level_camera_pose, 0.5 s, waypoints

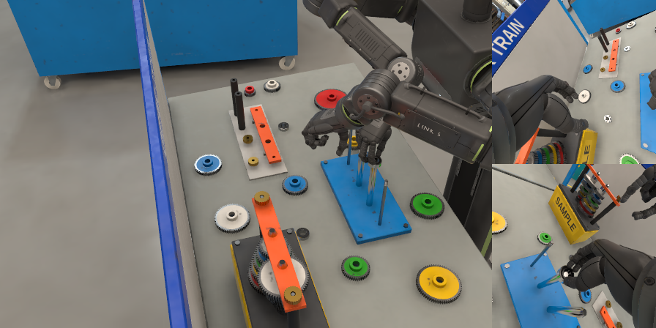R 233 863 890, 1 100 0, -75 1 -67, 16, tips 12 25 105, 20 53 105, 5 53 105, -8 34 55, -18 33 50. L 109 742 802, 0 100 0, 84 0 -55, 42, tips 13 -12 105, 20 -66 105, 5 -66 105, -8 -34 56, -18 -33 50. Base. Camera 1047, -6 70 72, 100 8 0
R558716473501600500425501433016t500500500i500500500m500500500r500500500l500500500 L527685451500600500584500445042t500500500i500500500m500500500r500500500l500500500 B500500500

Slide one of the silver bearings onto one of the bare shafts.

R558726473501600501426502433017i500501500m501501500r500500499l501500500 L527686451500600499584500445042t500500499r501500500
